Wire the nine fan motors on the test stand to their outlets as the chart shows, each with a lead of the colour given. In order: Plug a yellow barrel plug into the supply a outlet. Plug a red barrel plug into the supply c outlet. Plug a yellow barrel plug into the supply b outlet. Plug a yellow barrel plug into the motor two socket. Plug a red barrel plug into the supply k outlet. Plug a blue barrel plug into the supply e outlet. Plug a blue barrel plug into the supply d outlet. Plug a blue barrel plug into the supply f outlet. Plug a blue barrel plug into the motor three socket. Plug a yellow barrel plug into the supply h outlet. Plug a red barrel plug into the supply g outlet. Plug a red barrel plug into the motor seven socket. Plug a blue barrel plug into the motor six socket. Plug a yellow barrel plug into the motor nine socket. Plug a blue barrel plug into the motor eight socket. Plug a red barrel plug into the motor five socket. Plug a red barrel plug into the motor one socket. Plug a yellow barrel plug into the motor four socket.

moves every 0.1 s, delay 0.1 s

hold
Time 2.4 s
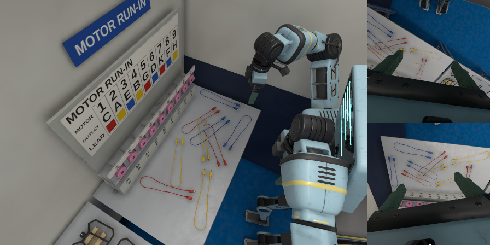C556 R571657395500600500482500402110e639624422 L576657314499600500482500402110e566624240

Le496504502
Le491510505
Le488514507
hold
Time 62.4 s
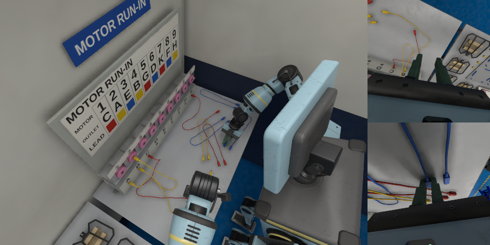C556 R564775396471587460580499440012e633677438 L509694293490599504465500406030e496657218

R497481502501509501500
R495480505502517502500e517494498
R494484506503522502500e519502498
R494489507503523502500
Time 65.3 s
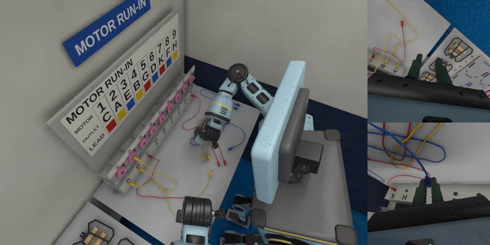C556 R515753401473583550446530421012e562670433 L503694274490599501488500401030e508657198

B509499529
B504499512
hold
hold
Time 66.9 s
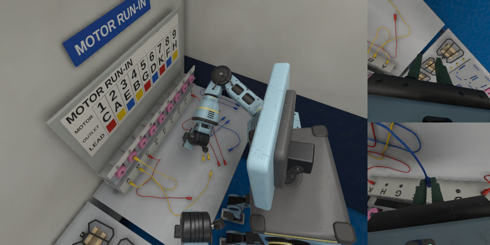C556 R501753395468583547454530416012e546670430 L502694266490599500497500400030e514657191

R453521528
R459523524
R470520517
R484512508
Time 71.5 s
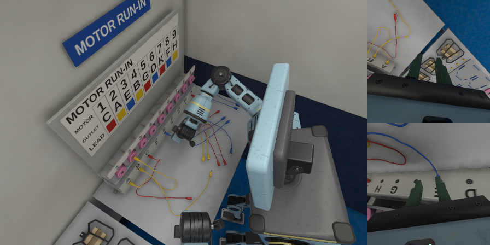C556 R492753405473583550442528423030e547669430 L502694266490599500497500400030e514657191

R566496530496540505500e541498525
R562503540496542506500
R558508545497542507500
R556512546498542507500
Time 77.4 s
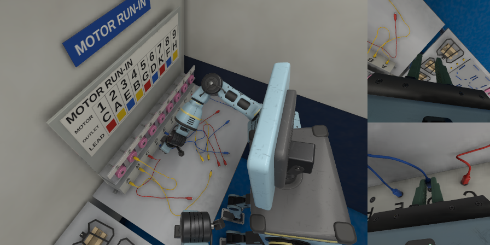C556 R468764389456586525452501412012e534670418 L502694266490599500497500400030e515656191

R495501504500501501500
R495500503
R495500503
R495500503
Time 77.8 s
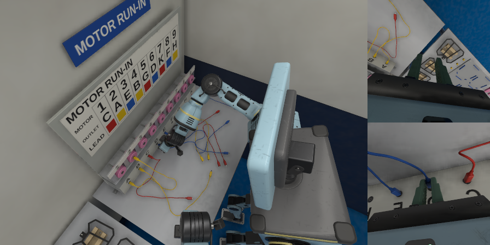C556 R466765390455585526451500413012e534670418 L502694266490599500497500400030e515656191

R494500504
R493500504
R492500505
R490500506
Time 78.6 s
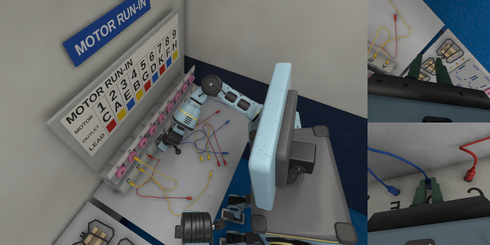C556 R464765391456586525451501413012e534671417 L502694266489599500497500400030e515656191

R499501501501500501500
R499500501501500502500
hold
hold
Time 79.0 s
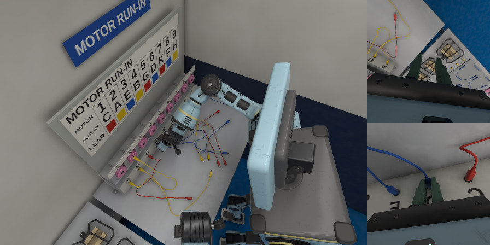C556 R464765391456586526451501413012e534670417 L502694267490599500497500400030e514656191

R498500501
hold
R499499501501500502500
R500499500
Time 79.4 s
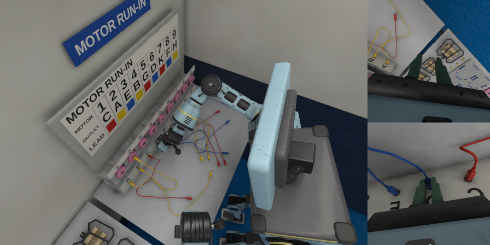C556 R464765391456586525451501413012e534671417 L502694266490599500497500400030e515656191

R501499500
hold
hold
R501499500500500500518
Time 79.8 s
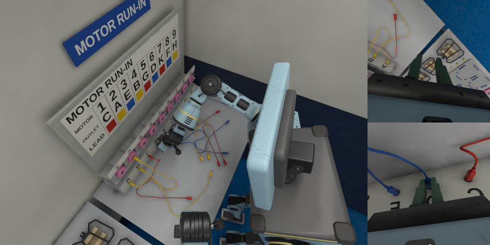C556 R464765391455585526451501413012e534671417 L502694266490599500497500400030e515656191

hold
hold
hold
R502497499
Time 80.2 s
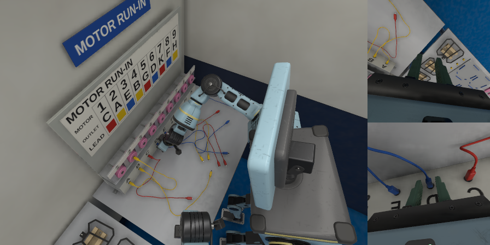C556 R464765391455585526451500413030e534670417 L502694266490599500497500400030e515656191

R506489496
R514484493e510497511
R525485492500498500500e517500519
R539491492499492498500
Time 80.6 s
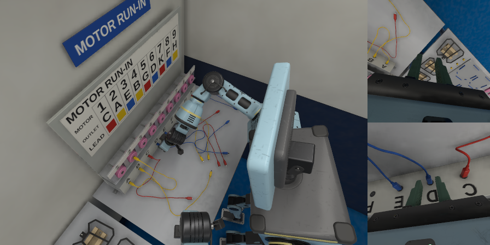C556 R468760389455585526451500413030e536669419 L502694266490599500497500400030e515656191

R552494492497480495500
R559497496496472491500e542484531
R558498503496468486500e539470521 Le500501499
R553499509497467483500e530456506
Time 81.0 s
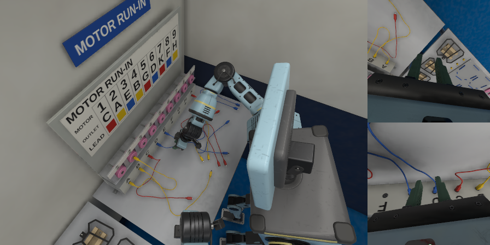C556 R491758387458590508481500402030e550665431 L502694266490599500497500400030e514657191

R543498515498469485500e525460501
R537499520500472488500
R533499522501474489500
R533500524501473492500e526491508
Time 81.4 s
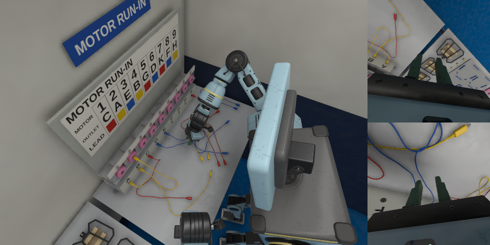C556 R509757393477597492525497403030e562651434 L502694266490599500497500400030e514657191

R531499527500472496500e536501515
R530499529499471498500
R530500532499470498500
R530501535500469498500
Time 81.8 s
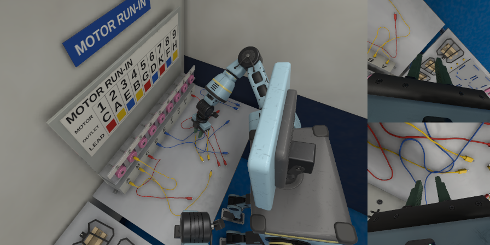C556 R522757404488598483562494422030e577651440 L502694266490599500497500400030e515656191

R529501537500469498500e542519511
R531501539500467498500e536513506
R534501543501465497500e527502501
R537501545501463497500e518491497
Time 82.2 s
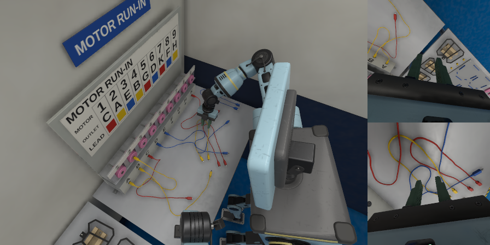C556 R535757419499598478591492459030e596660446 L502694266490599500497500400030e514657191

R542503546501462497500e514486495
R545502546500462497500e515487495
R548503543496463496500e518497498
R550504541491463494500
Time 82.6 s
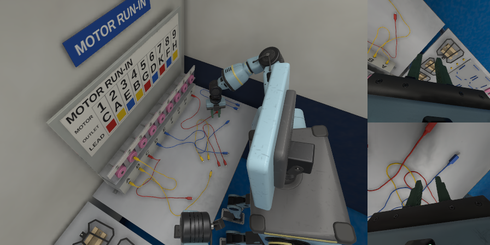C556 R553759437514597481598488514030e604656444 L502694266490599500497500400030e514657191

R553505539487462491500
R556506539485462488500
R556509540489463487500
R554513539494466489500
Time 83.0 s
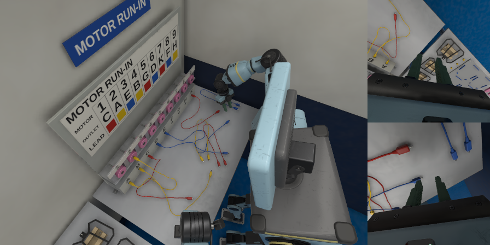C556 R576761454538589476574486566030e608659445 L502694266490599500497500400030e514657191

R541516531498477493500
R527518520
R513513510
R504505505
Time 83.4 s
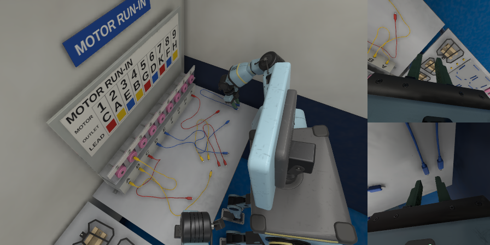C556 R591768465550585485553484583030e607663446 L502694266490599500497500400030e514657191

hold
R500500500500500500500
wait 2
R497502500
R495505499499499500500
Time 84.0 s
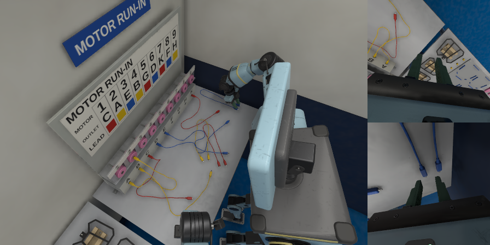C556 R592769465550585485553483583030e607664446 L502694266490599500497500400030e514657191

R496510499
R499513500
R500514500
R500511501
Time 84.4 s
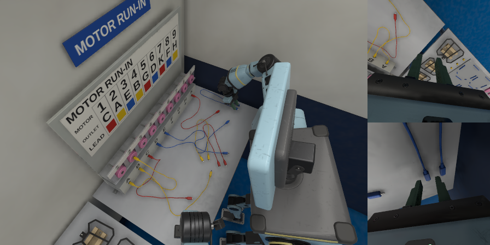C556 R590773465551585484552484584030e607668447 L502694266490599500497500400030e514657191

R500507500
hold
hold
R500501500500500500470
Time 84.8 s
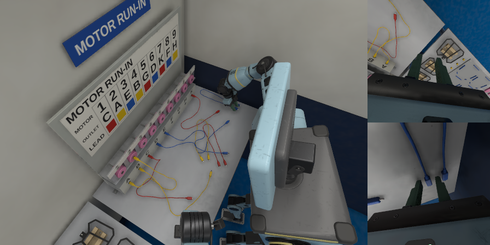C556 R590776465551585485552484584030e607671447 L502694266490599500497500400030e514657191

hold
hold
hold
hold
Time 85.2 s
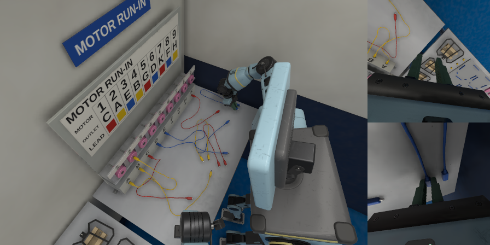C556 R590776465551585484552484584012e607671448 L502694266490599500497500400030e514657191

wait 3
R500493500
R498487499500501500500
R492484495501509502500
R484486491502519504500
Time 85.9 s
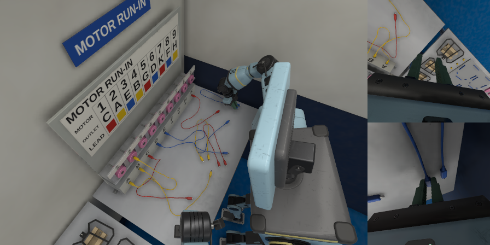C556 R590773465551585484553484584012e607669447 L502694267490599500497500400030e514657191

R473490487507530509500
R465494485512537514500
R462495483516540513500
R460495482516542510500
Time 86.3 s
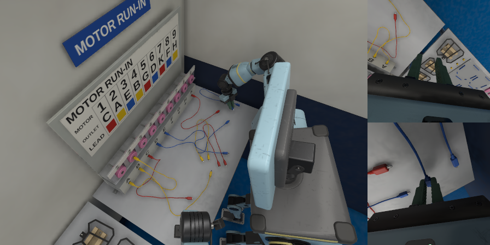C556 R579769460531592477583485554012e609662446 L502694267490599500497500400030e514657191

R457496480511544507500
R455497477505546505500
R456498475501546503500
R459498475500545503500
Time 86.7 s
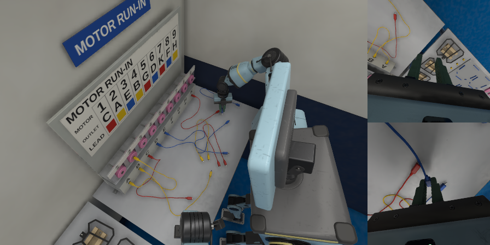C556 R561767451508598481599490491012e608657444 L502694266490599500497500400030e514657191

R463498476501541503500
R468499476501538502500e488497500
R471499477500536502500
R472499479500534502500
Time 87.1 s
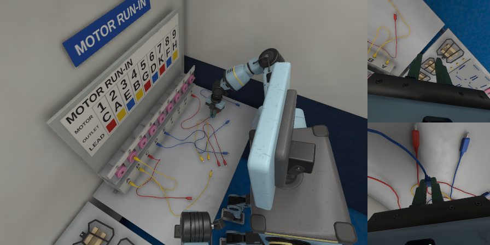C556 R545766441494598483576493435012e604658445 L502694266490599500497500400030e514657191

R472499480501532502500
R472500481500530502500
R472499483499529506500
R472499486499527509500e493508502
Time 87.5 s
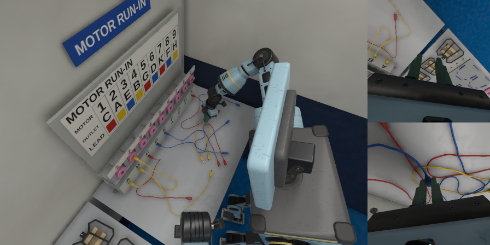C556 R534766432484598489538496407012e597657445 L502694266490599500497500400030e514657191

R472499487499526511500e501518505
R472499489500525511500
R474499492501522510500
R475499494502520510500e496526504
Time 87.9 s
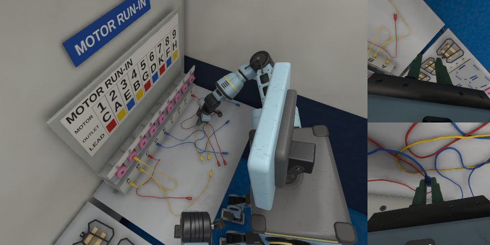C556 R521765427468595498500498400012e596664447 L502694266489599500497500400030e514656191

R475499495503520510500e484510502
R473498495503520509500e468499498
R462498497502520507500
R451499499502520505500
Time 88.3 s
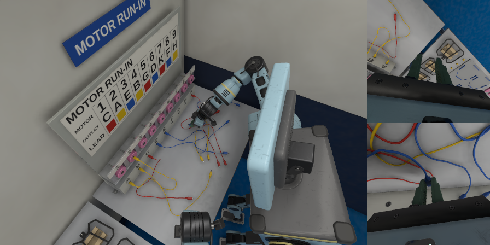C556 R511764425457589514470500404012e589671447 L502694266489599500497500400030e514657191

R452500501501515503500
R460499505
R476499506
R491499503
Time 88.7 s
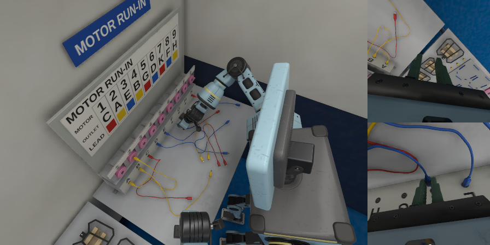C556 R491764426457587525451501413012e566666441 L502694266490599500497500400030e514657191

hold
hold
hold
hold
R501500501
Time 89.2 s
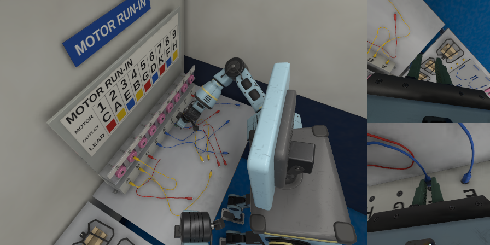C556 R489764427456587524451500413012e564666440 L502694266490599500497500400030e514657191

hold
hold
hold
R499501501
R497501502500501501500
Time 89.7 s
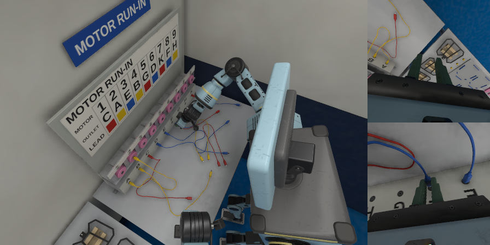C556 R489764427457587524451500413012e565666440 L502694266490599500497500400030e514657191

R495501502
R494500502
R494500502
R495500503
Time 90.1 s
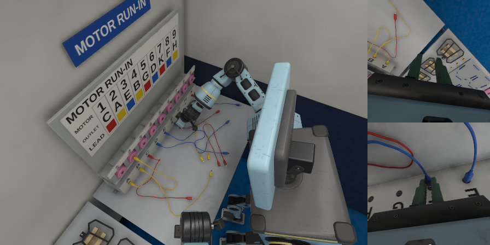C556 R488764428456586525451500413012e564666440 L502694266490599500497500400030e514657191

R495500503
R494500503
R493500504
R492500504
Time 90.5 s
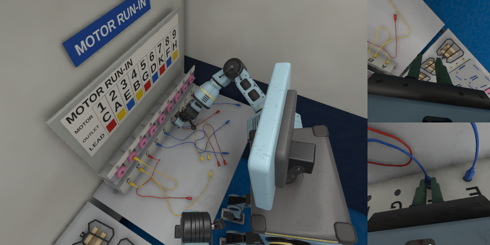C556 R486764429457587525450500413012e562666439 L502694266489599500497500400030e514657191

R491500505
R489500506
R488500506
R499501501500500500500
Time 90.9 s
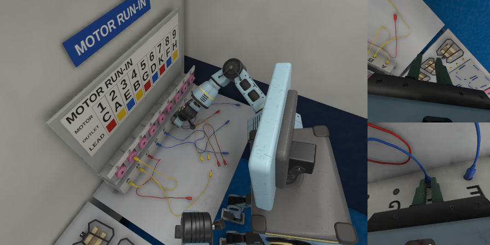C556 R485764430457587524451500413012e561666438 L502694266489599500497500400030e514657191

R499500501501500501500
hold
hold
hold
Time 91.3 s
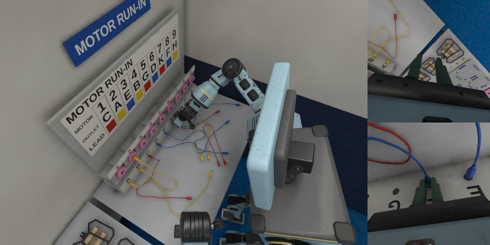C556 R485764430457587525451500413012e561666438 L502694266490599500497500400030e514657191

hold
R500500500
R501500499
R501500499500500501500
